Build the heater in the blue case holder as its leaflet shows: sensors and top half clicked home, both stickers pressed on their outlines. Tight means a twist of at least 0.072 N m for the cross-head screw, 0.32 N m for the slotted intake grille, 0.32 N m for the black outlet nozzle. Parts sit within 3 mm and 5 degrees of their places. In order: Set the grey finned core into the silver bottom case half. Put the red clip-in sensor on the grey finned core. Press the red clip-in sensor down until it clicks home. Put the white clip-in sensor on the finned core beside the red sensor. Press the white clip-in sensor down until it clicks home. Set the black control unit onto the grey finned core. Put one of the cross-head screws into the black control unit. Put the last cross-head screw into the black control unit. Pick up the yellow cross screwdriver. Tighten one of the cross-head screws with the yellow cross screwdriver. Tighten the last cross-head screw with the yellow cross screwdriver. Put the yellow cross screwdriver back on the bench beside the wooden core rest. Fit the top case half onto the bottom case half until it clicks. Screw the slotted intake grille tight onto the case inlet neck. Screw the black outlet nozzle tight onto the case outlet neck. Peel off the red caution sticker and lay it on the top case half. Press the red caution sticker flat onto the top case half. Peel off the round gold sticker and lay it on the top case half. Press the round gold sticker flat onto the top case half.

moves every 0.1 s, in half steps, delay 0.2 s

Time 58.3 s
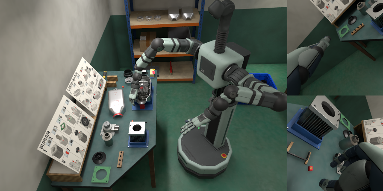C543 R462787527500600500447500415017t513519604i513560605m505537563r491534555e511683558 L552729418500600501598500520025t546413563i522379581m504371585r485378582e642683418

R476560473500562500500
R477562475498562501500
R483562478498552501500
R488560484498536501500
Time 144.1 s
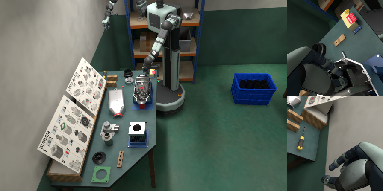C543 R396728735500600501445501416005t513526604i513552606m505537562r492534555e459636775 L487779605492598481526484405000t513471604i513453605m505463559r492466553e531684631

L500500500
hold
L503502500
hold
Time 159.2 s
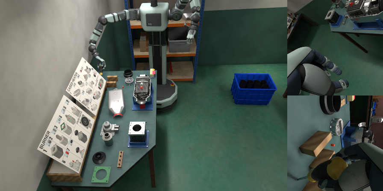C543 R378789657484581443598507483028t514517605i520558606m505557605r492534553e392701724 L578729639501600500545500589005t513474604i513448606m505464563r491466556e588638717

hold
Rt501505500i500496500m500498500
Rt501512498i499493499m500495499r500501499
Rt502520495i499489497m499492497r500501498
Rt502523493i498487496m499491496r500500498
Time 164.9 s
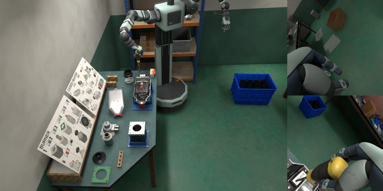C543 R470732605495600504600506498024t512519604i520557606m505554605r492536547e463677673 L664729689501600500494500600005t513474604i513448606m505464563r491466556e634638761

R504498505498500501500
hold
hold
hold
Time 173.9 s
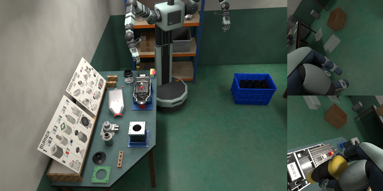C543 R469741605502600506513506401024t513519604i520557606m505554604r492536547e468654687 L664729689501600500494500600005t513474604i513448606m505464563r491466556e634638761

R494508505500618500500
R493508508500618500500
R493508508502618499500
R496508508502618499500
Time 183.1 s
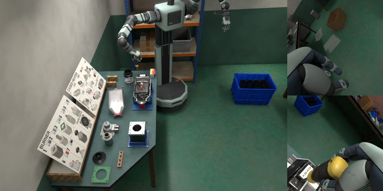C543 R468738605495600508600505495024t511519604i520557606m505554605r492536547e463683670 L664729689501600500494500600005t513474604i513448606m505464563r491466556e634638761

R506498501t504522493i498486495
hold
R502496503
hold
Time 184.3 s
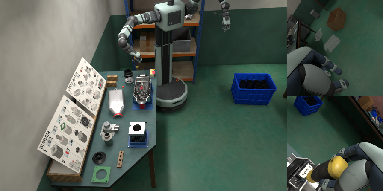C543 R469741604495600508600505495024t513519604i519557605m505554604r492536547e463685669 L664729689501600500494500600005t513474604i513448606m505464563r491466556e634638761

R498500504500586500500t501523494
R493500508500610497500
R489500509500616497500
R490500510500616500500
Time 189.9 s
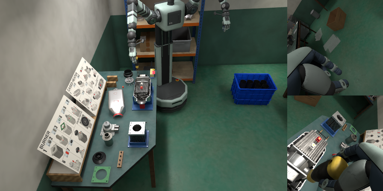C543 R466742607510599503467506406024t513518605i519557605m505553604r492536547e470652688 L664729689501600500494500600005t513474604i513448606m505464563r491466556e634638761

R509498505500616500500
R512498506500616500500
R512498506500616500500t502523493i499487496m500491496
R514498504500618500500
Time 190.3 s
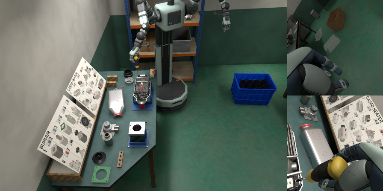C543 R467741608508600495407506464024t513518605i519557605m505553604r492536547e488653677 L665729689501600500494500600005t513474604i513448606m505464563r491466556e634638761

R512500503500612497500
R511492501500574497500
R508482501499522498500
R495482504500460500500
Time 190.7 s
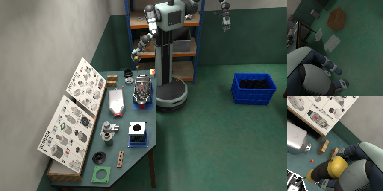C543 R469741608502600491407505538024t513518605i520557605m505553604r492536547e503667665 L665730689501600500494500600005t513474604i513448606m505464563r491466556e634638761

R489490506501410502500
R491496505500388500500t501523493
R493498501499384498500
R493500495500384500500
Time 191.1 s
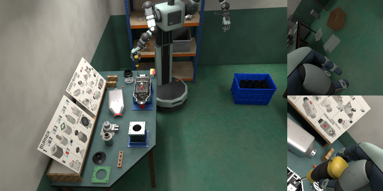C543 R468738608506600494401505486024t513518604i520557605m505553604r492536547e493655674 L664729690501600500494500600005t513474604i513448606m505464563r491466556e634638761

R495500491500382500500
R495500491500384500500
R494498492498384501500
R497498492498384501500
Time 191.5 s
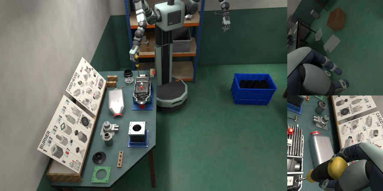C543 R467739607509600502447507415024t512518604i520557605m505554604r492536547e474650687 L664729689501600500494500600005t513474604i513448606m505464563r491466556e634638761

R499498493500382500500
R502498493500382500500
R505498493500382500500
R506500495500384500500
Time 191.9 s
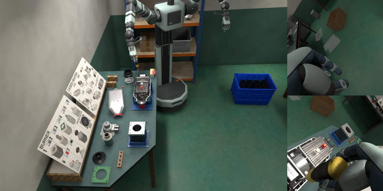C543 R467738605505600508531506405024t512518604i520557605m505554604r492536547e462658688 L664729689501600500494500600005t513474604i513448606m505464563r491466556e634638761

R509498498500384500500
R510498500500384500500
R507498505498390501500e521602430
R502500509500428500500e521566455
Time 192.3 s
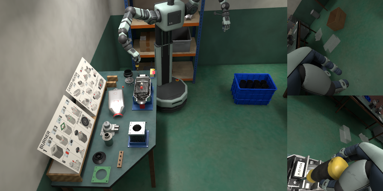C543 R469738603497600509593506464024t512518604i520557605m505554604r492536547e461675675 L664729689501600500494500600005t513474604i513448606m505464563r491466556e634638761

hold
R503494508500496500500
hold
hold
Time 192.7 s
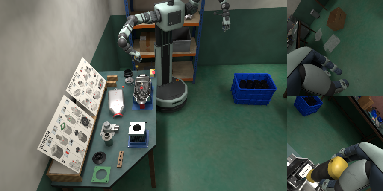C543 R468739604495600508600506495024t512518604i520557605m505554604r492536547e463683670 L664729689501600500494500600005t513474604i513448606m505464563r491466556e634638761

hold
R503500500
R501502502
R501504504
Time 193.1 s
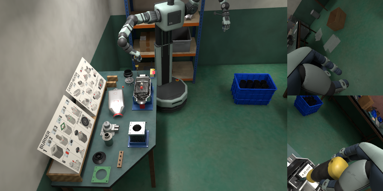C543 R468739603495600508600506495024t512518604i520557605m505554604r492536547e464683670 L664729689501600500494500600005t513474604i513448606m505464563r491466556e634638761

R502508506
R502510506500506500500
R498506504500542500500
R495500504500584500500
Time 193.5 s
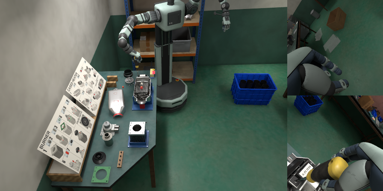C543 R469741604495600508600506493024t512518604i520557605m505554604r492536547e463683670 L664729689501600500494500600005t513474604i513448606m505464563r491466556e634638761

R492500509499608498500
R492498512499614498500
R492498512500616500500e505428555
R495500509500616500500
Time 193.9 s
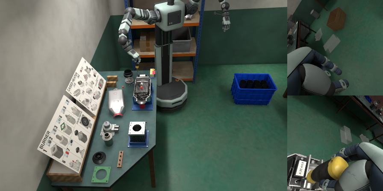C543 R467741604502600509570505429024t512518604i520557605m505554604r492536547e459666683 L664729689501600500494500600005t513474604i513448606m505464563r491466556e634638761

R497500510500616500500
R502498512500616500500
R503498513500616500500
R504496512500616500500
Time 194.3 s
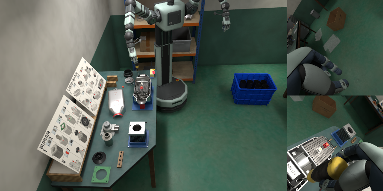C543 R466741606508600505490506401024t512518604i520557605m505554604r492536547e465654690 L664729689501600500494500600005t513474604i513448606m505464563r491466556e634638761

R507496509500616500500
R511498507500616500500
R513500507500616500500
R514500504499616498500
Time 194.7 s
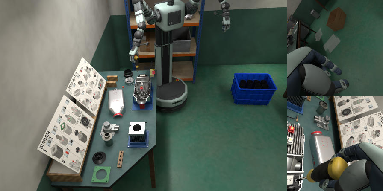C543 R467741608509600497418506443024t512518604i520557605m505554604r492536547e482651681 L664729689501600500494500600005t513474604i513448606m505464563r491466556e634638761

R512500503499616498500
R511500504502612499500
R511492501500578497500
R508480501499532498500
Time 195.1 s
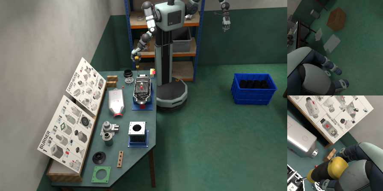C543 R469741609503600492403505525024t512518604i520557605m505554604r492536547e500663667 L665729689501600500494500600005t513474604i513448606m505464563r491466556e634638761

R497480505500474500500
R489488509500422500500
R489494506500394500500
R490498500500386500500
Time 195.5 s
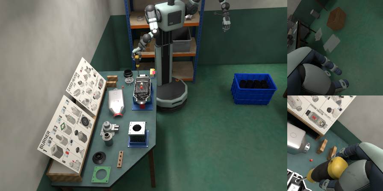C543 R469738608504600492401505513024t512518604i520557605m505554604r492536547e497659670 L665730689500600500494500600005t513474604i513448606m505464563r491466556e634638761

R491500495500384500500
R492500493500384500500
R494500492500384500500
R494500492500384500500
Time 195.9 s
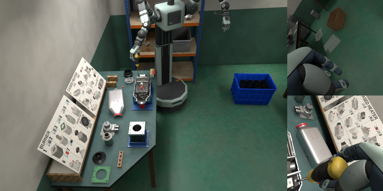C543 R467738608509600499426506433024t512518604i520557605m505554604r492536547e479650684 L664729689501600500494500600005t513474604i513448606m505464563r491466556e634638761

R495498494498382501500
R497496492497382500500
R501498492500382500500
R504498492500384500500
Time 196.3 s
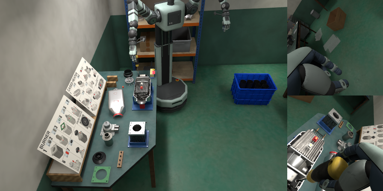C543 R467738606507600506503506400024t512518604i520557605m505554604r492536547e463654691 L664729689501600500494500600005t513474604i513448606m505464563r491466556e634638761

R507498492500384500500
R508498494498384501500
R509498498498384501500
R508498504501386502500
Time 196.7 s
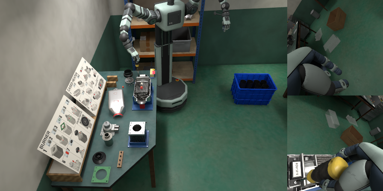C543 R468738604500600509579506439024t512518604i520557605m505554604r492536547e460668681 L664729689501600500494500600005t513474604i513448606m505464563r491466556e634638761

R503498508501416502500e525578445
R501498507500460500500e516534475
hold
R503496508
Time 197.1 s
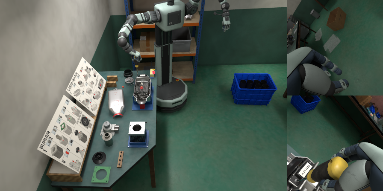C543 R468739603494600508600506495024t512519604i520557605m505554604r492536547e463682670 L664729689501600500494500600005t513474604i513448606m505464563r491466556e634638761

hold
R502500506
R503502508
hold
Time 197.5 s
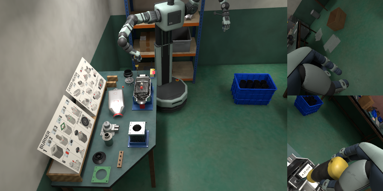C543 R468738604494600508600506495024t512518604i520557605m505554604r492536547e463682670 L664729689501600500494500600005t513474604i513448606m505464563r491466556e634638761

hold
R502498506
R502504506
R502508503
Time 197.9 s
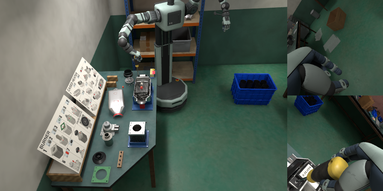C543 R469739604494600508600506495024t512518604i520557605m505554604r492536547e463681670 L664729689501600500494500600005t513474604i513448606m505464563r491466556e634638761

R502510503
R500506503500524500500
R497502505500568500500
R493502508500602497500
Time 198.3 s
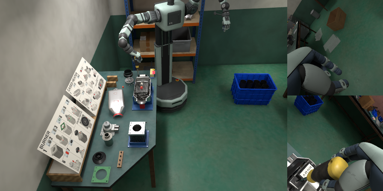C543 R469741604495600508599506488024t512518604i520556605m505554604r492536547e462680671 L664729689501600500494500600005t513474604i513448606m505464563r491466556e634638761

R492502509500614497500e475426571
R493498508500616500500e481438566
R496498508500616500500e493448556
R499498508500616500500e510454538
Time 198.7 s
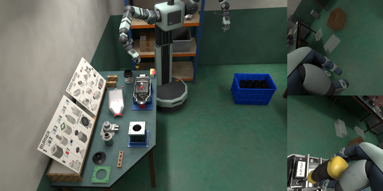C543 R468741605503600509560506420024t512518604i520556605m505554604r492536547e457665685 L664729689501600500494500600005t513474604i513448606m505464563r491466556e634638761

R499498508500618500500
R500498510500616500500
R502498509500616500500
R506498508500616500500
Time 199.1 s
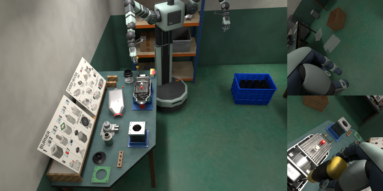C543 R467741607509600504477506403024t512518604i520556605m505554604r492536547e462656690 L664729689501600500494500600005t513474604i513448606m505464563r491466556e634638761

R508498507500616500500
R509496505500616500500
R511496504502616499500
R511498504502616499500
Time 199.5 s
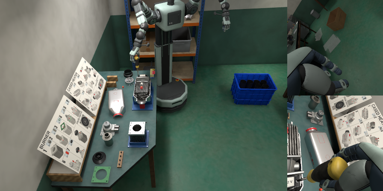C543 R467741608508600496411505454024t511519604i520557605m505554604r492536547e481654679 L664729689501600500494500600005t513474604i513448606m505464563r491466556e634638761

R510502503502612499500t504523493
R511500501499594498500e590578439
R508488501499552498500e560544470
R502476503500502500500e520494502
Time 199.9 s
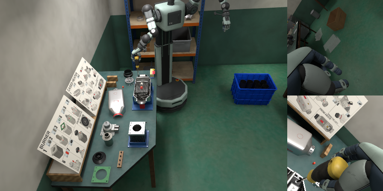C543 R469741608503600491406505533024t512519604i520557605m505554604r492536547e500667664 L665730689501600500494500600005t513474604i513448606m505464563r491466556e634638761

R493482508500446500500e469446535
R491492507500406500500e442424559
R492496503500388500500
R493498498500384500500
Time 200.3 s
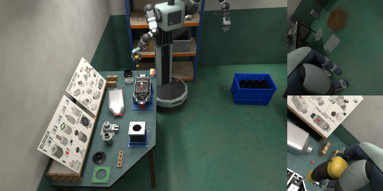C543 R469738608505600493400506503024t512519604i520557605m505554604r492536547e496658671 L665730689500600500494500600005t513474604i513448606m505464563r491466556e634638761

R496500495500384500500
R495500494500384500500
R495500494499384498500
R496498495499384498500
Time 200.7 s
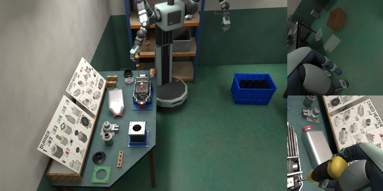C543 R468738607509600501433506426024t512519604i520557605m505554604r492536547e478650685 L664729689501600500494500600005t513474604i513448606m505464563r491466556e634638761

R498498497498382501500
R499498496498382501500
R502498493500384500500
R503500495500384500500
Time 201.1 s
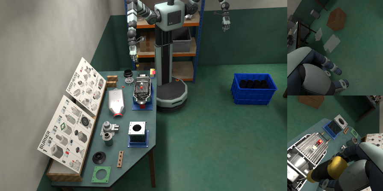C543 R468738606506600507514506401024t513518604i520557605m505554604r492536547e463655690 L664729689501600500494500600005t513474604i513448606m505464563r491466556e634638761

R505498496500382500500
R506498498498384501500
R507498502498386501500
R505498506500396500500e519594434
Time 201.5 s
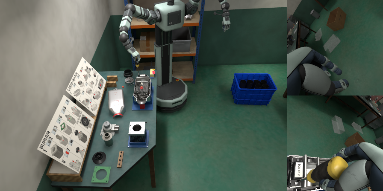C543 R468738604499600509585506448024t513519604i520557605m505554604r492536547e460669679 L664729689501600500494500600005t513474604i513448606m505464563r491466556e634638761

R501498507502436499500e518562458
hold
R503496508500498500500
hold
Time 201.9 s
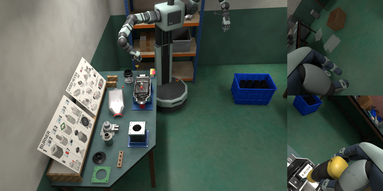C543 R468739604495600508600505495024t513519604i520557605m505554604r492536547e463682670 L664730689501600500494500600005t513474604i513448606m505464563r491466556e634638761

hold
hold
hold
R501498502
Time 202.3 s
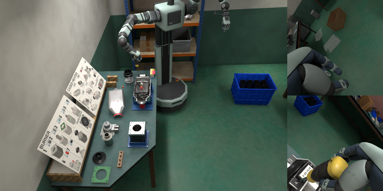C543 R469739605495600508600505495024t513518604i520557605m505554604r492536547e463682670 L664729689501600500494500600005t513474604i513448606m505464563r491466556e634638761

R500500500t502523492
hold
hold
R502502503
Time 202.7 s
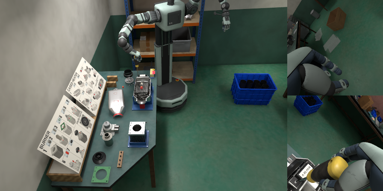C543 R468739604495600508600505495024t512519604i520557605m505554604r492536547e463683670 L664729689501600500494500600005t513474604i513448606m505464563r491466556e634638761

R502506503
R501508504
R501508504500508500500
R498506504498546501500
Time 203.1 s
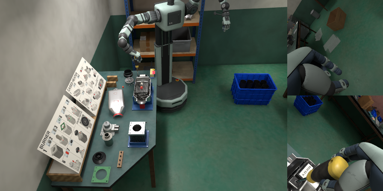C543 R469740604495600508600505495024t512519604i520557605m505554604r492536547e463683670 L664729689501600500494500600005t513474604i513448606m505464563r491466556e634638761

R497502505500586500500
R492502509502610499500e484414561
R490502510502618499500
R492502509499618498500
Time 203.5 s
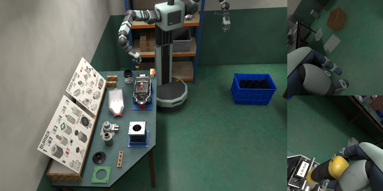C543 R468741604499600510583506444024t512519604i520557605m505554604r492536547e460670679 L664729689501600500494500600005t513474604i513448606m505464563r491466556e634638761

R495502509500616500500
R496502511500616500500
R499502511500618500500
R502502512500618500500
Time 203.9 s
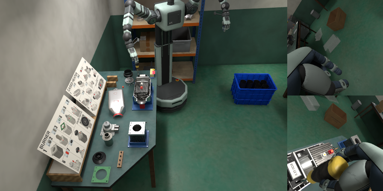C543 R467741605507600507510506401024t512519604i520557605m505554604r492536547e463656689 L664729689501600500494500600005t513474604i513448606m505464563r491466556e635638761

R504502512500616500500
R506502511502616499500
R509502508502616499500
R509502505500618500500
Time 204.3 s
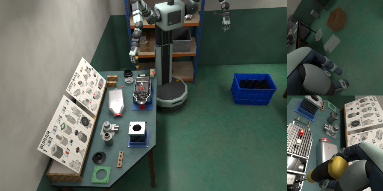C543 R467741607510600499431506428024t512519604i520557605m505554604r492536547e478651684 L664729689501600500494500600005t513474604i513448606m505464563r491466556e634638761

R511502504500618500500
R511502504502616499500
R511502504502610499500
R511502501500574497500
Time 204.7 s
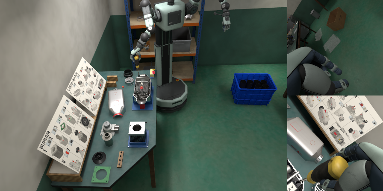C543 R468741608505600492400505507024t512519604i520557605m505554604r492536547e496660670 L665729689501600500494500600005t513474604i513448606m505464563r491466556e634638761

R508500501499530498500
hold
hold
R501500504
